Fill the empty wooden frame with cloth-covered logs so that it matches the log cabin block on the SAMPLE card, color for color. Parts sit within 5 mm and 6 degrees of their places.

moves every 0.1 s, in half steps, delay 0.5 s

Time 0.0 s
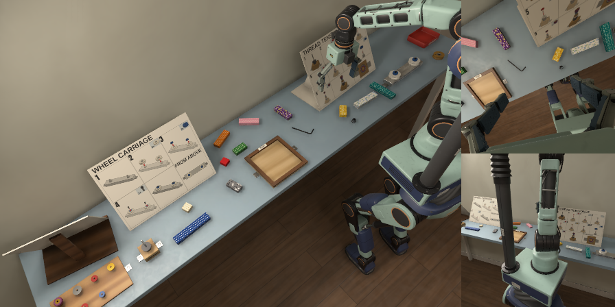C552 R574736516500600499589501545138e640642465

hold
R495502497
R485508492500498500460
R466516482500494500460
R444524471500490500460
R424534460500486500460
R409540451500484500460
R403544448500482500460
R399544446501482502460
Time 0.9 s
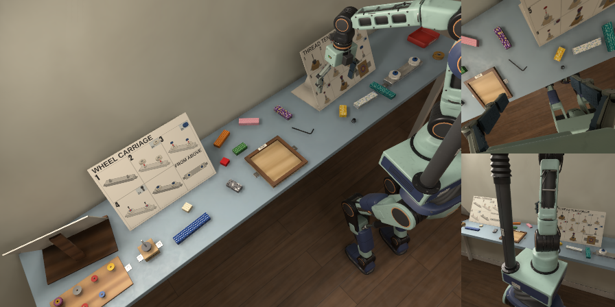C552 R571737514500600499589501546131e638642465

R399546446500484503474
R399544446500484503500
R398544448500482503500
R399544446500482503500
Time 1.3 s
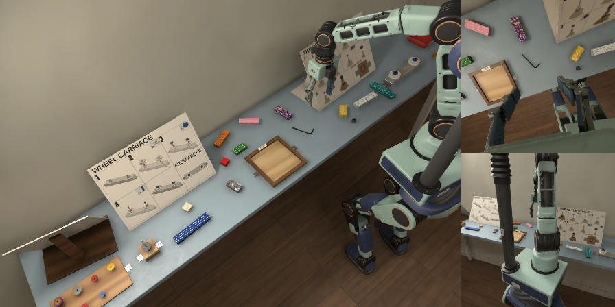C552 R552746505501600499582500557076e625646468

R401546448500482503500
R399546446500482503500
R398546448500482503500
R399544449500484503500
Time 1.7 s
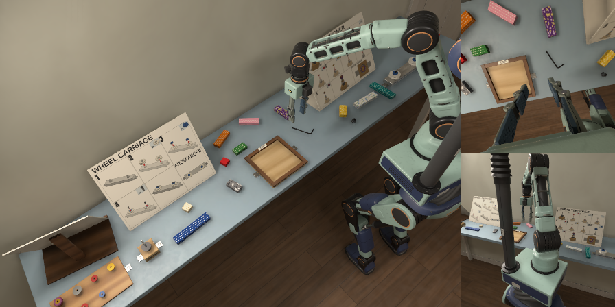C552 R532754495501600500576499566050e611652470

R403542451501484502500
R410540453501484502500
R425534461500488503500
R440526472500490503500
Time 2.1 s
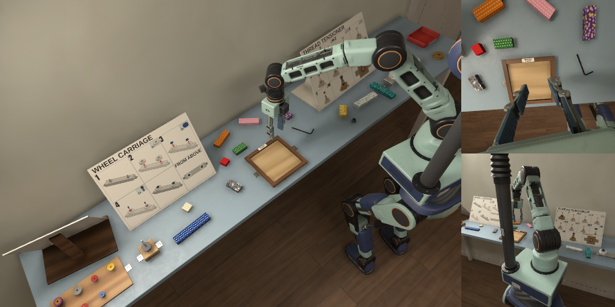C552 R507766482501600500564500576050e589670469

R456518479500492503500
R474512488
R488504495500498503500
hold
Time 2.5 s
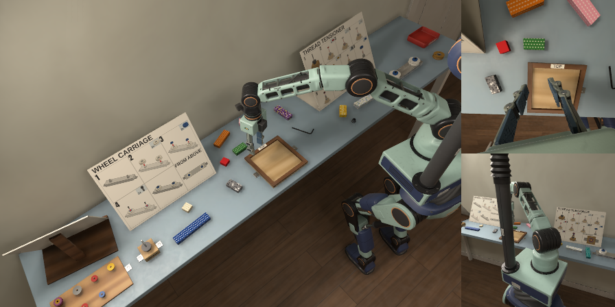C552 R490773472502600500556499583050e576686466

hold
hold
B500501500
B499504500
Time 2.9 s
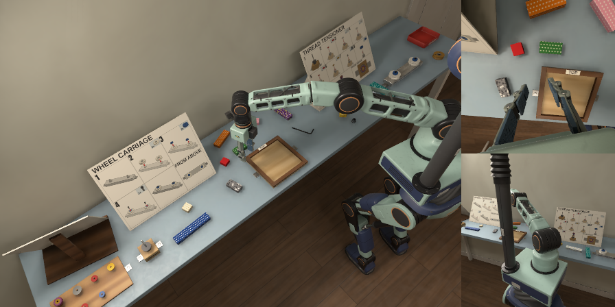C552 R482777469501600500552500585050e569703463

B498508500
B498512500
B497516500
B496520500
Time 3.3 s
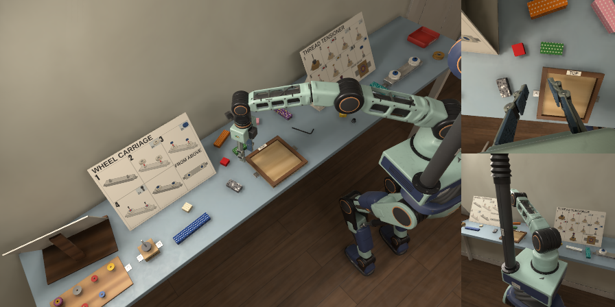C552 R481777468500600500552500585050e569703463

B495523500
B495526500
B495529500
B494531500
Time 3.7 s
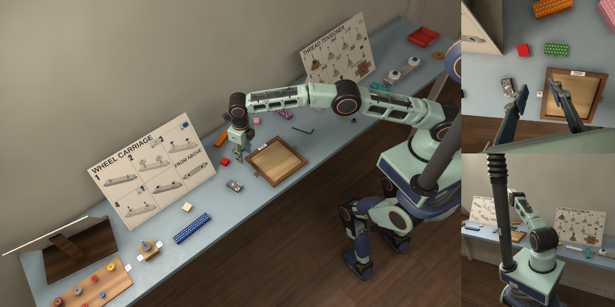C552 R477777465500600500552500585050e565702460

B493533500
B493535499
B493537499
B493538500
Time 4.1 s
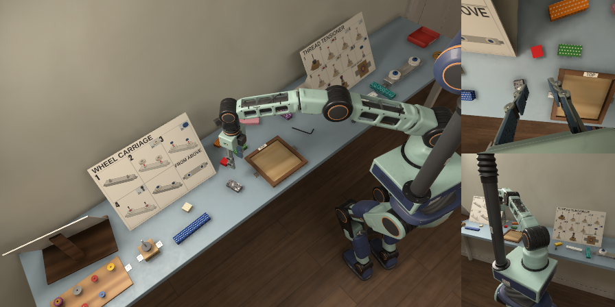C552 R468777458500600500552500585050e556702453

B493537500
R500500500 B493537500
B493537500
B492537500
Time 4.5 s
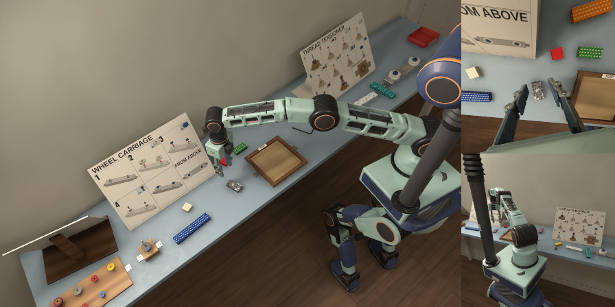C552 R456777449500600500552500585050e543702443

B493536500
B493533500
B494531500
B494529500
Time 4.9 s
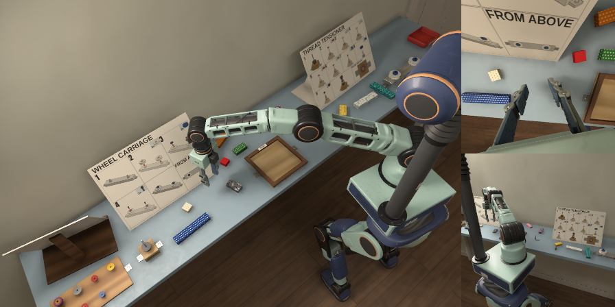C552 R442777439500600500552500585050e530703433

B495526500
B496523500
B496520500
B497516500
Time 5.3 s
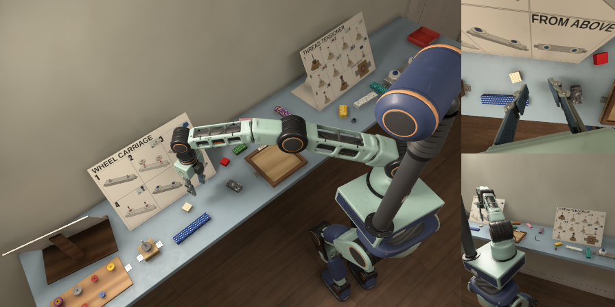C552 R432777430500600500552500585050e520703426

B497513500
B498509500
B499505500
hold
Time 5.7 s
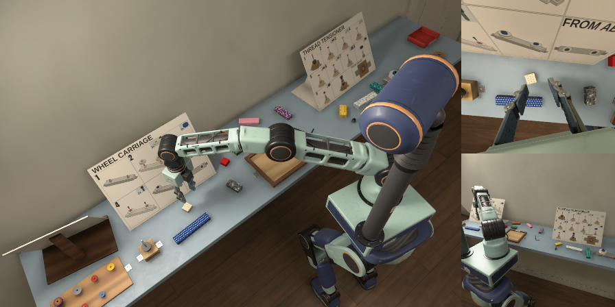C552 R422777423500600500552500585050e509703417

hold
hold
hold
R499512498
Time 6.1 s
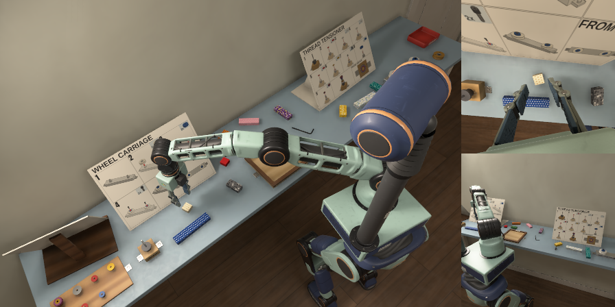C552 R418777420500600500552500585050e506703415

R499524498
R499536496
R499540496
R497528497
R499512498
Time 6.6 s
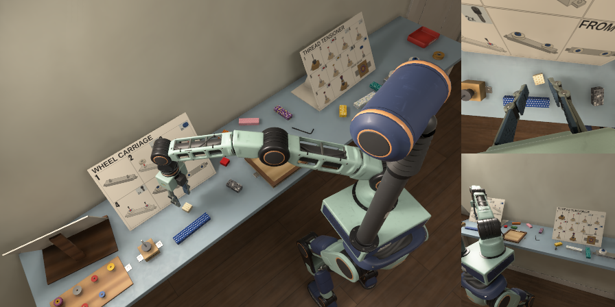C552 R418777420500600500552500585050e506703415

R500504500
hold
hold
hold
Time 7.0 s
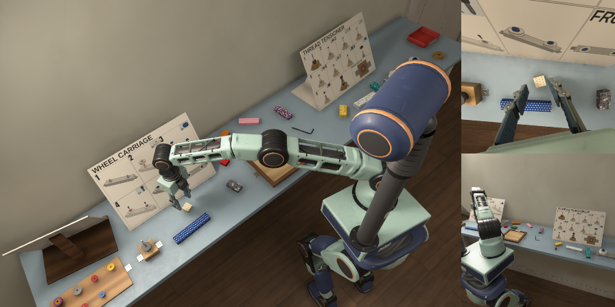C552 R418785419500600500552500585050e505706414

R504506502
R508516503500498500500
R508528503
R506536500
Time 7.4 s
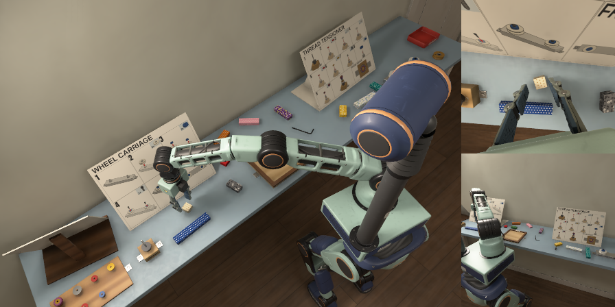C552 R418786419500600500552500585050e505706414

R503532500
R501524502
R501512502
R500506500
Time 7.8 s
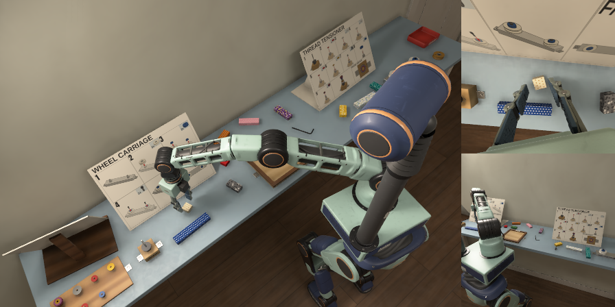C552 R419787420500600500552500586050e505704415

hold
R499500498500500500474
hold
hold
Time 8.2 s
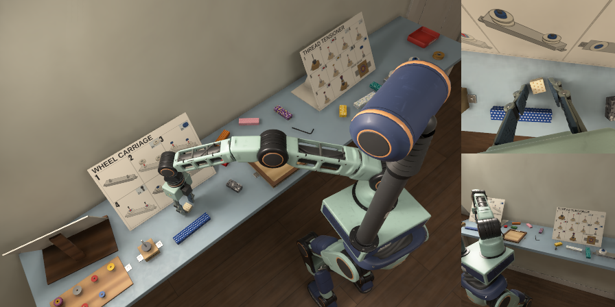C552 R420794420500600500552500586050e505706415

hold
hold
hold
hold
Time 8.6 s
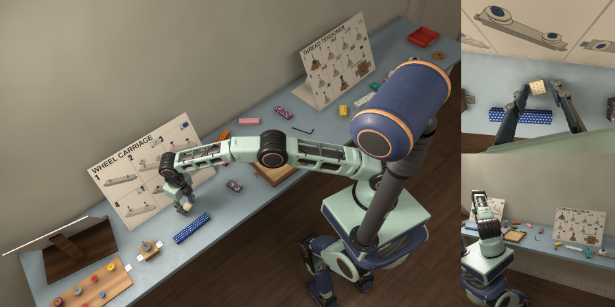C552 R420795420500600500552500586050e505706415

hold
R500490500
R501476502
R503454503
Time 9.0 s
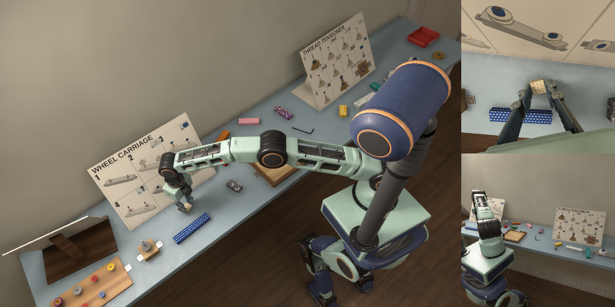C552 R419795420500600500552500586030e505706415

R509438508
R530434519500504500500
R550442534500506500500
R571458550500510500500
R587480559499512498500
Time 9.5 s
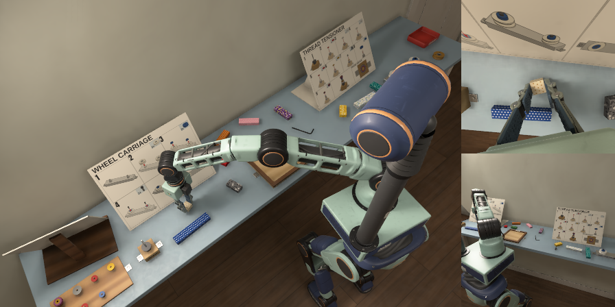C552 R420789420500600500552500586030e506703415

R594492564500512497500
R596498563500512497500
R594500561500512497500
R594500564500512497500
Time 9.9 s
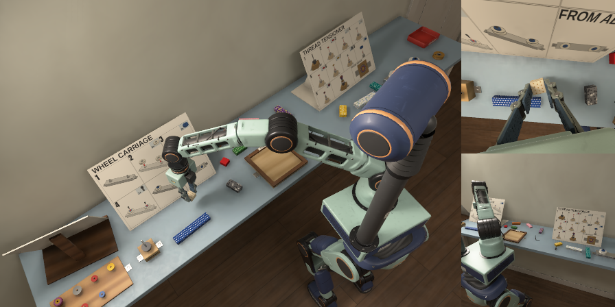C552 R430777427499600500555500583030e515684419

R594498564499512498500
R594498564499512498500
R595498566500512497500
R593500563500512497500
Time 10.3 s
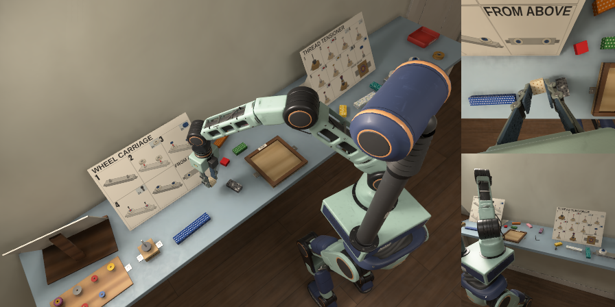C552 R448777439499600500562500578030e525672423

R594500564500512497500
R595500566500512500500
R594504564500512500500
R587510559500510497500
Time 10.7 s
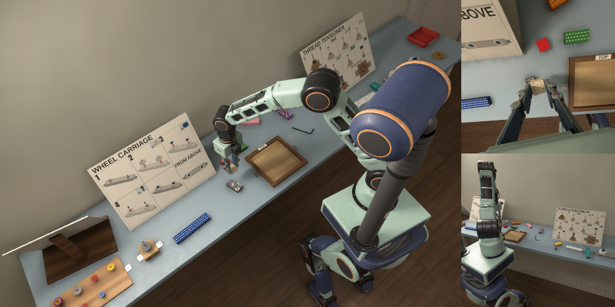C552 R469776453499600500569501572030e538661428

R575520551500510497500
R557530539502508499500
R536536524502504499500
R518536511
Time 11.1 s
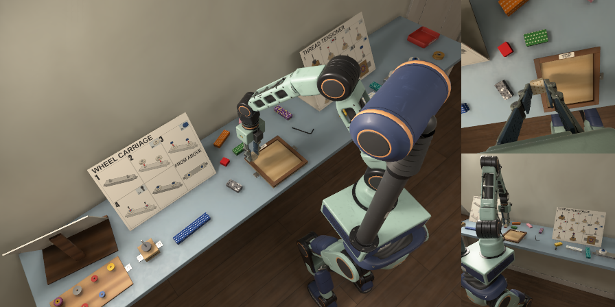C552 R490777467499600500576501565030e549655431

R507524505
R501510502500502500500
R500504500
R499502498500500500500
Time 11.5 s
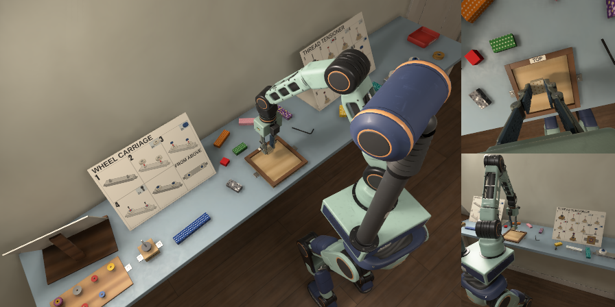C552 R505782477500600500580500560030e555653435

hold
hold
hold
R501502502
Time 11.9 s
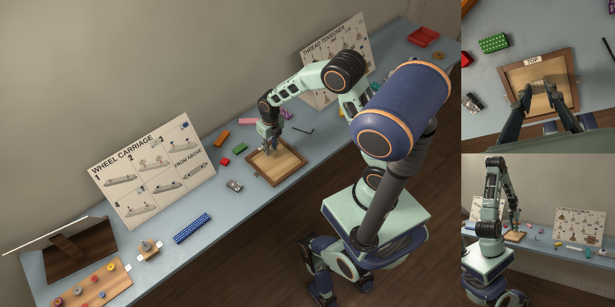C552 R507786478500600500580500560030e553655438

R502504506
R502506506
R500506503
R500508500
R500508500
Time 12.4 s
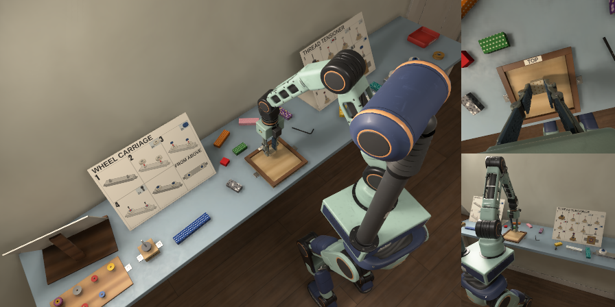C552 R507787478500600500580500560030e553655438

R500510500
R500510500
R500510500
R500510500
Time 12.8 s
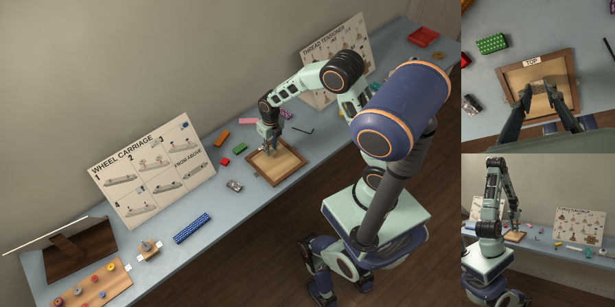C552 R507788479500600500580500560030e552656439

R500510500
R500512500
R500510500
R500506500
